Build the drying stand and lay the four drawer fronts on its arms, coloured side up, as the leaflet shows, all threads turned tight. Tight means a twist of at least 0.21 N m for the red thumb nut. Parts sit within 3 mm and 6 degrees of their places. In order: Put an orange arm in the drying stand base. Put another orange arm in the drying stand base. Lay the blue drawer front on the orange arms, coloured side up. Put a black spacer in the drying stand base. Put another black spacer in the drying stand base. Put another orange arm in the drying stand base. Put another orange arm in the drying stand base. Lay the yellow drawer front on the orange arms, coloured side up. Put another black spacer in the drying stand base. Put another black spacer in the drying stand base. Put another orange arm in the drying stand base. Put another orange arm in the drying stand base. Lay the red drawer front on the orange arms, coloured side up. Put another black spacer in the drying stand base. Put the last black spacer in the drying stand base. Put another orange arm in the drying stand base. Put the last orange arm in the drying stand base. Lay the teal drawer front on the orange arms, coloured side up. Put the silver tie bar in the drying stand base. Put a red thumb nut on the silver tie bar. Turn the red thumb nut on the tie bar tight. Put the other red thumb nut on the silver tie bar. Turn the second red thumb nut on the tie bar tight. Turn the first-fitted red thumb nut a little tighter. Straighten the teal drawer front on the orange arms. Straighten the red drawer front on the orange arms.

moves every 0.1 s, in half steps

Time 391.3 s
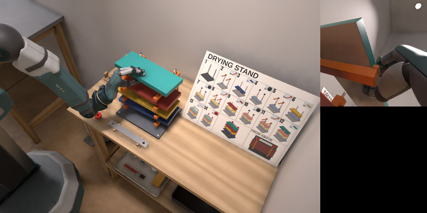C553 R481658405597504525504400501012t514531624i524559625m507559625e395603379

hold
hold
hold
hold
hold
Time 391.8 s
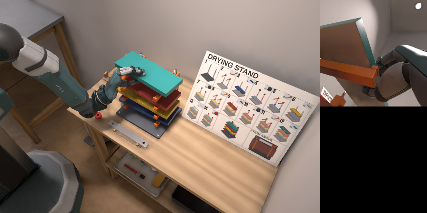C553 R481658405597504525504400501012t514531624i524559625m507559625e395603379

hold
R488468505501498498500
R475438511
R464412516501496498500
R459402518501494498500
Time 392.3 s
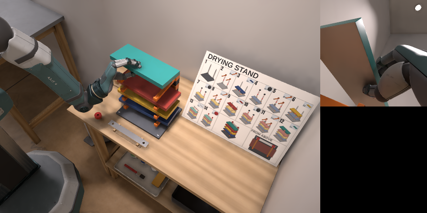C553 R477647407596504527504400501012t514531624i524558625m507559625e390593379

R458394520501494496500
R458394520501494496500
R460398521501494496500
R462404519501494498500
R467418517501494498500
